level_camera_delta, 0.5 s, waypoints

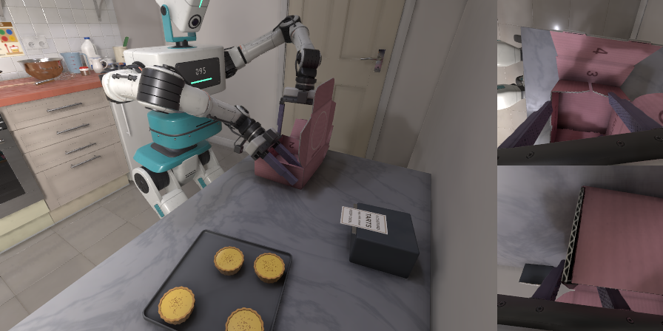R 144 403 638, 70 56 -44, 53 0 85, 57. L 170 358 829, -10 98 -15, 96 6 -29, 117. Base. Camera 1242, 0 50 87, 100 1 0

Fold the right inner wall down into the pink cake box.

R497502493500500501446 L501512500501499500500 B500500500
